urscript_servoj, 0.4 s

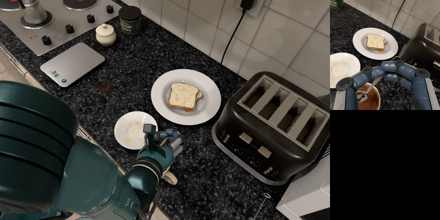R joints -87 93 33 137 -76 -64 81, 380 308 210, 38 84 -40, 91 -26 31, 0, tips 0 -7 108, 10 1 108, -10 5 110. Torso joints 831. Camera 340 48 697, 5 56 -83, 100 -3 5
servoj([-1.5158, 1.6208, 0.5712, 2.3914, -1.3340, -1.1117, 1.4115])
rq_move(255)
set_thumb([0.000, -0.007, 0.108])
set_index([0.010, 0.001, 0.108])
set_middle([-0.010, 0.005, 0.110])
set_torso([0.831])

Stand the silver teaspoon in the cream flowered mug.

servoj([-1.5211, 1.6135, 0.7709, 2.3210, -1.2810, -1.1065, 1.1922])
set_thumb([0.000, -0.004, 0.106])
set_middle([-0.010, 0.001, 0.107])
